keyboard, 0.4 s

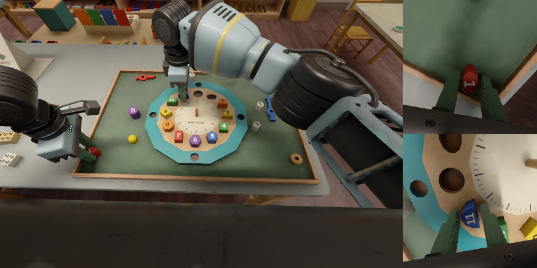R -59 378 379, 0 100 1, -3 1 -100, 30. L -303 385 168, 0 100 0, 29 0 -96, 27. Base. Head 1 60. Camera 422, 0 87 50, 100 0 0

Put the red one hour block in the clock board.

R> r4 L> r4 x12
